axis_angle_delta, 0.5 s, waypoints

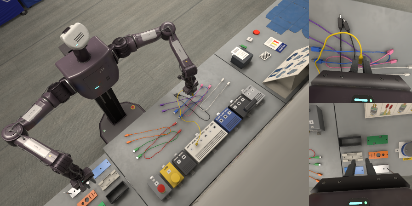R 517 -410 212, 24 0 -97, 0 -100 0, 30. L 453 463 70, 6 10 -99, -4 99 9, 12. Base. Camera 947 -147 1438, -40 24 -88, 66 74 -10

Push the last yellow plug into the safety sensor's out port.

right position: -0.1 0.0 0.1; rotation: 0.39 -0.92 0.03 0.1
left position: 4.8 -8.3 2.4; rotation: 0.20 0.40 -0.90 34.7; gripper: 0.0
base: 0.0 0.0 0.0
